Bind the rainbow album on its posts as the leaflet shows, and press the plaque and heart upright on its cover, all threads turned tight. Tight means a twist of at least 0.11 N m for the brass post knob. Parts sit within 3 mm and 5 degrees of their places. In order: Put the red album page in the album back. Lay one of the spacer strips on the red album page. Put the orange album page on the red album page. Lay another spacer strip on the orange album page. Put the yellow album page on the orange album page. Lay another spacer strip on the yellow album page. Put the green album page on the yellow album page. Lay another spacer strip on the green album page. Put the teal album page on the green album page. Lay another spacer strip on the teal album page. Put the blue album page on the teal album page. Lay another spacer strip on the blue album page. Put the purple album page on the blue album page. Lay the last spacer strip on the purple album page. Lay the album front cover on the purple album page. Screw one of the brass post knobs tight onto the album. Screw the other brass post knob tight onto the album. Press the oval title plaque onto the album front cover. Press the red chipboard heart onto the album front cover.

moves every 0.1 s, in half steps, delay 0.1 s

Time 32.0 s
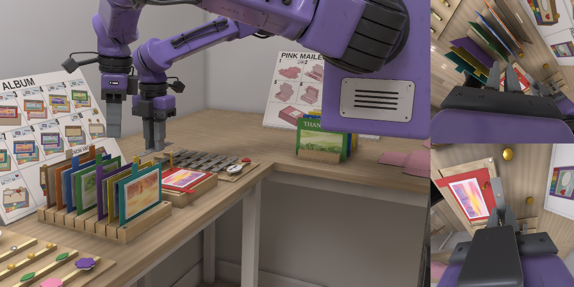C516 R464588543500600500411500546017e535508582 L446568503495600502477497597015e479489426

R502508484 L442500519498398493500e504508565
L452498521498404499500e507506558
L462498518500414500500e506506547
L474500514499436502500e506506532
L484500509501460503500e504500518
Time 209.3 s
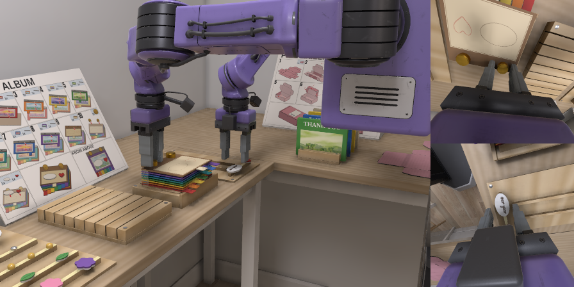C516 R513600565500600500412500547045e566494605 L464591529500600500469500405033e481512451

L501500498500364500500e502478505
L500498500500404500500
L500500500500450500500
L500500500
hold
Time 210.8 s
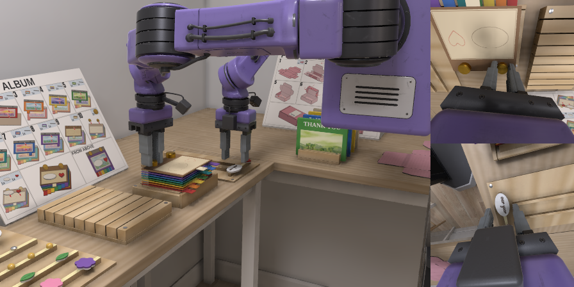C516 R513600565500600500412500547045e566494605 L464591529500600500429500429023e481515450

L500500500500644500500e502528494
L500500500500644500500
L500500500500644500500e502526494
L500500500500644500500
L498500499500646500500e503526497
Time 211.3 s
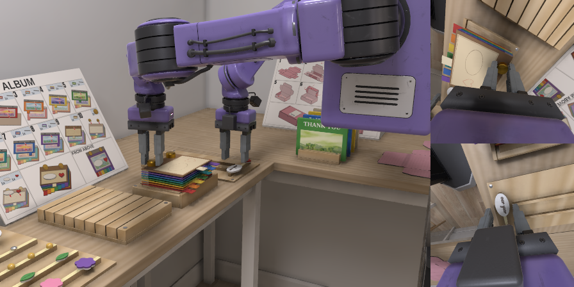C516 R513600565500600500412500547045e566494605 L464591529500600500405500530023e481520449

L500500500500646500500
L498500499500646500500e504526499
L500500500500644500500
L498500499500644500500e504522499
L500500500500644500500
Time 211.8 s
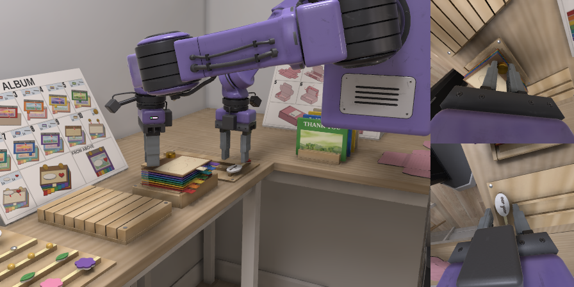C516 R513600565500600500412500547045e566494605 L464591529500600500484500599023e482525448

L498500499500644500500e504518499
L500500500500646500500e506522502
L498500499500646500500
L498500499500646500500e506518502
L498500499500636500500
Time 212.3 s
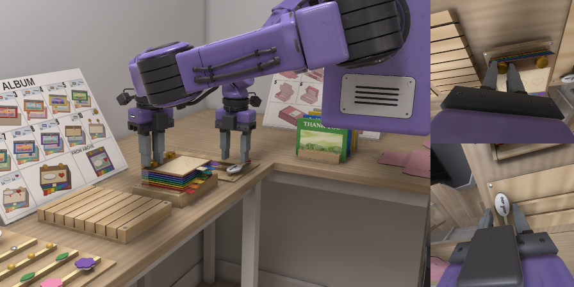C516 R513600565500600500412500547045e566494605 L464591529500600500581500559023e483529448

L498500499500596500500
hold
hold
hold
hold
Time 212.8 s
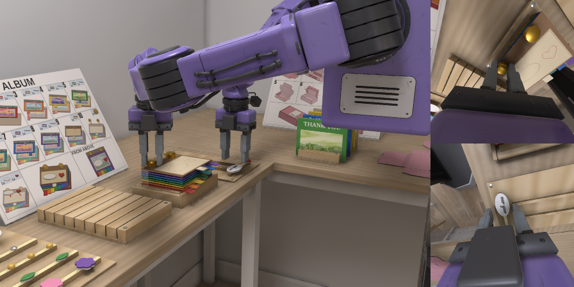C516 R513600565500600500412500547045e566494605 L464591529500600500600500498023e484531448

R498506499 L498500499500450500510e500500500
R498512499 L500500500500402500500
R499522497 L500500500500366500500e497492503
R501528498 L500500500500358500500
R501528498 L502500501500356500500e496486501
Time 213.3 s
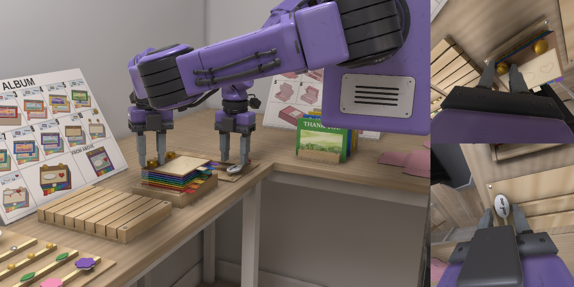C516 R513601564500600500412500547045e565495605 L464591529500600500591500542033e483530448

R500522500 L500498500500354500500
L500498500500354500500e496486505
R500506500500500500460 L501500498500356500500
R500500500500500500460 L501500498498356499500e497484501
R500500500500500500467 L501500498500356500500
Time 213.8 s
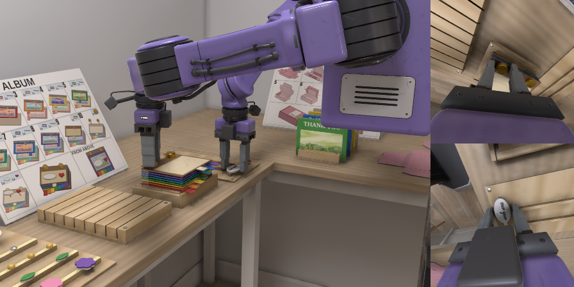C516 R513606564500600500412500547033e563497604 L464591529500600500503500600033e482526448

L500500500500356500500e497482503
L500500500500356500500
L500498500500356500500e497484508
L500498500500354500500
L500500500500354500500e498480506
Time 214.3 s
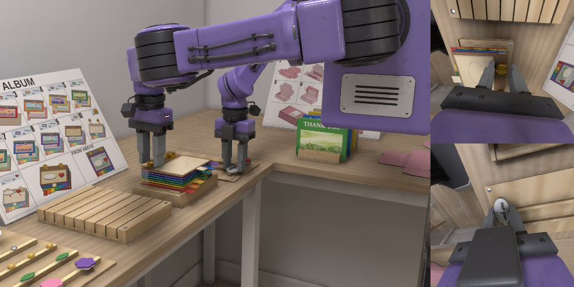C516 R513606564500600500412500547032e563497604 L464591529500600500413500548033e481521448

L500500500500354500500
L500500500500356500500e499478508
L500498500500356500500
L500498500500356500500e500478506
L500500500500356500500
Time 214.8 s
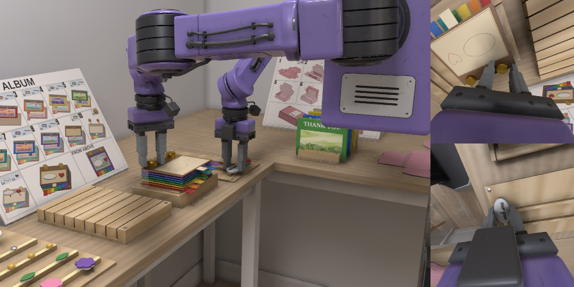C516 R513606564500600500412500547032e563497604 L464591529499600500417499444033e481516450

L500500500500356500500e502476507
L500498500500356500500e502476507
L500498500500356500500
L500500500502364501500e502474505
L500500500502404501500
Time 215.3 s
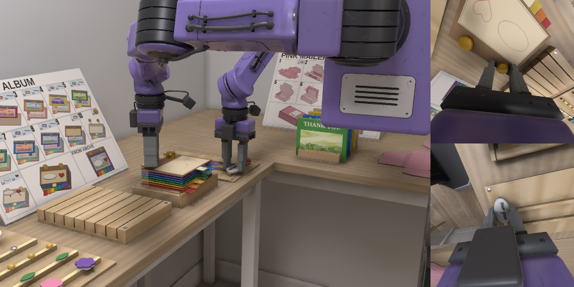C516 R513606564500600500412500547032e563497604 L464591529500600499512499401033e481511452

L501500498500450500500
hold
hold
hold
L500498500500548500484
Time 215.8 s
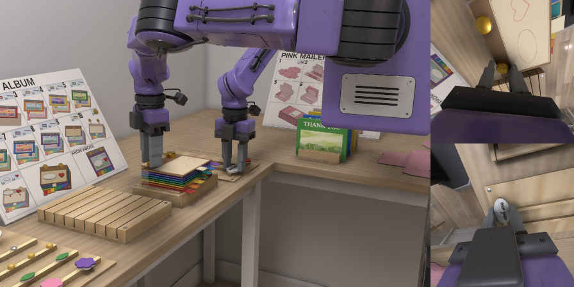C516 R513606564500600500412500547032e563497604 L464591529500600500553500415033e482508452

L501498503500594500500e499520491
L502500501500630500500
L502500501501638498500e497532486
L500500500501638498500
L500500500500638500500e498532493
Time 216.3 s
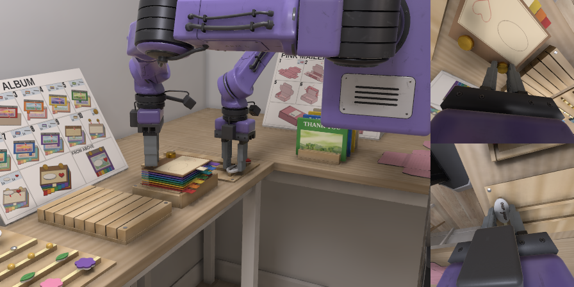C516 R513606564500600500412500547032e563497604 L464591529500600500490500400024e481511451

L500500500500638500500
L501500498500640500500e499528496
L501500498500640500500
L501500498500638500500e501526492
L501500498500638500500
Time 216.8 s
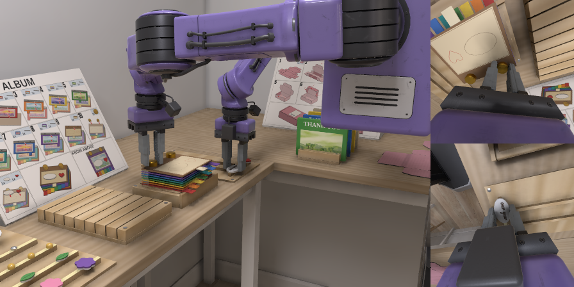C516 R513606564500600500412500547032e563497604 L464591529500600500409500460024e481517449

L501500498498638499500e504526495
L499500497498640499500
L498500499498640499500e505522498
L498500499500638500500
L498500499500638500500e504522495
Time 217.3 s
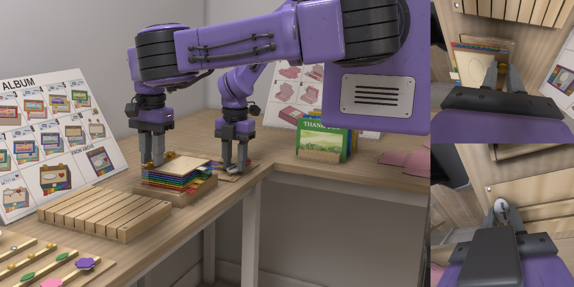C516 R513606564500600500412500547032e563497604 L464591529500600500420500560024e481522448

L498500499500638500500
L498500499500640500500e505524498
L498500499500640500500
R500500500 L498500499500638500500e504520499
L498500499500638500500
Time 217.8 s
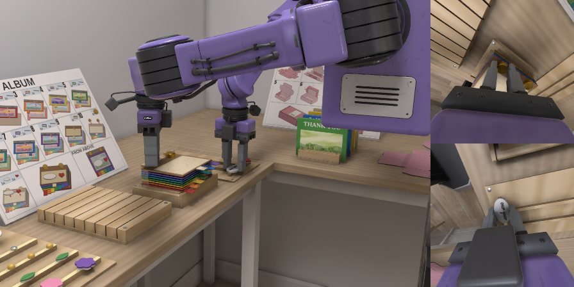C516 R513606564500600500412500547032e563497604 L464591529500600500512500599024e482527448

L500500500500638500504e505518498
L500500500500624500500
L501500498500606500500e504516499
L500500500500582500500
L501500498500562500500
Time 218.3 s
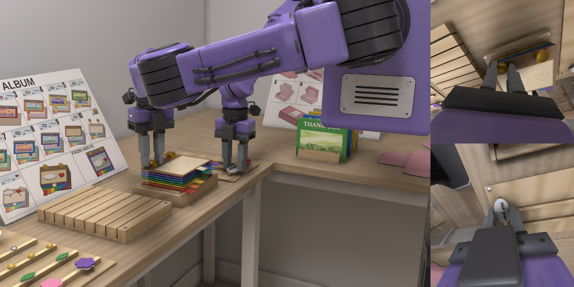C516 R513606564500600500412500547032e563497604 L464591529500600500589500547024e483530448

L500502500500538500500
hold
hold
hold
hold
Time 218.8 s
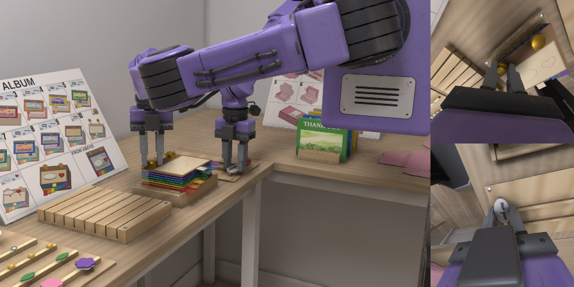C516 R513606564500600500412500547032e563497604 L464591529500600500598500520024e483530448

L498500499500502500500
L498500499500504500500
L498500499500506500500
L498500499500506500500
hold
hold
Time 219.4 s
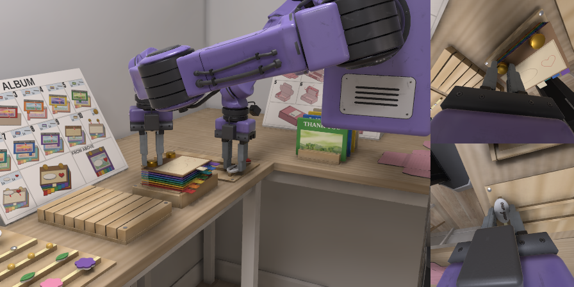C516 R513606564500600500412500547032e563497604 L464591529500600500599500516024e483530448

hold
L501500498500500500490
hold
L501500498500502500500
L501500498500506500500
L499500497500508500500
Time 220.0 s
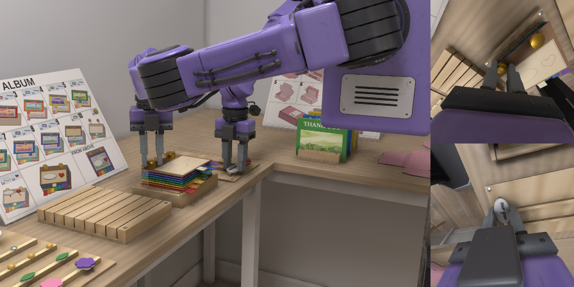C516 R513606564500600500412500547032e563497604 L464591529500600500599500516024e483530448

L498500499500510500500
hold
hold
hold
hold
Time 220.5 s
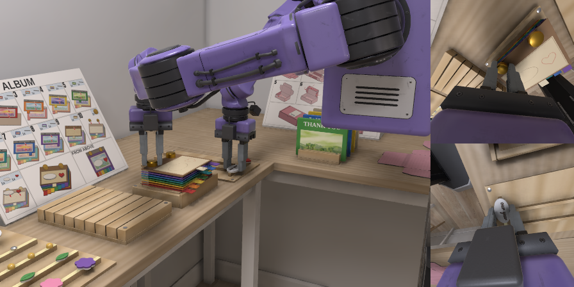C516 R513606564500600500412500547032e563497604 L464591529500600500599500511024e483530448

L498500499500502500512
hold
L500500500
hold
R500494500 L502494501
R500484500 L502484501e500500500
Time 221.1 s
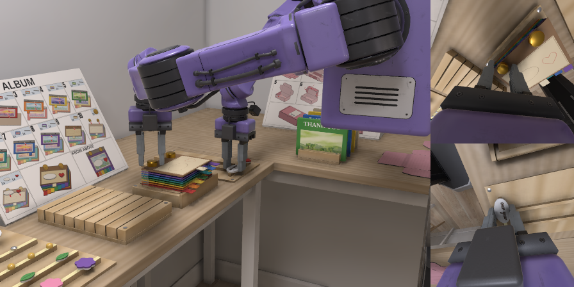C516 R513606564500600500412500547032e563497604 L464591529500600500599500510036e483530448

R500466500 L499470496
R500444500 L500458489
R500430500e533470508 L499446474
R500428500 L498434453
R494436498 L494426423e475468423
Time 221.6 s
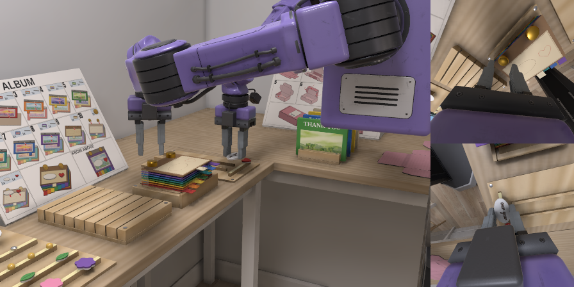C516 R513596565500600500412500547032e567492605 L464583527500600500599500510036e482528445

R484446492 L493420395e475466398
R466460477 L491428378e483470383
R444476454 L491448367e492474374
R425490426 L490470364e504484376
R409498399500498500500 L490488362e516490374
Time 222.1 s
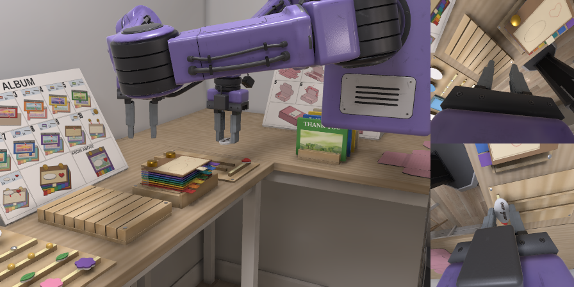C516 R506586560501600500412500547032e566487603 L462569503499600501599501510036e477521423

R401500379 L490496369e526496382
R400500372 L492500376
R408500379e402518405 L494500394
R422504399e426522418 L497500420498500499500
R444508426e450522439 L499500451
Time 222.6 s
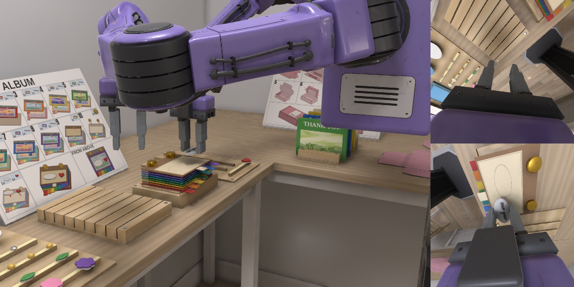C516 R486586535501600501411501546032e541488584 L460568477499600501599500510036e483520398

R466514458e469522463 L500500477
R483514481
R493514495
hold
hold
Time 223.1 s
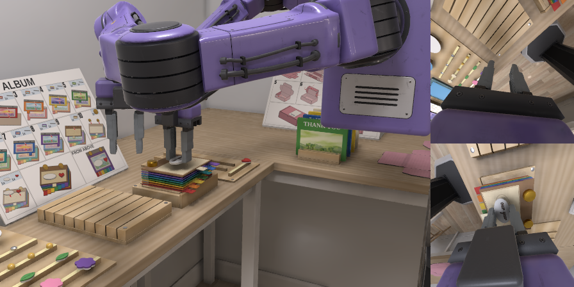C516 R479589527501600500411501546032e533492576 L460568472500600500599500510036e485519392

hold
hold
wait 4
R500504500
R497506501
R497512501
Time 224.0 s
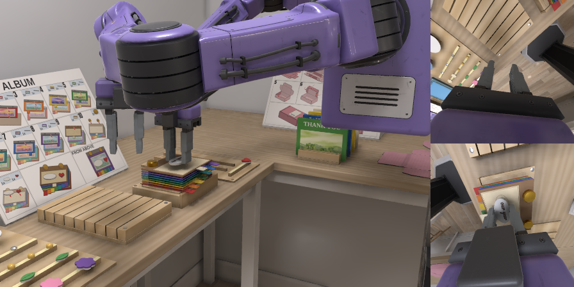C516 R479589527500600500411500546032e533492576 L460568472500600500599500510036e485519392

R500514500
R502518501
R500516500
R500514500 L500500500
R500510500
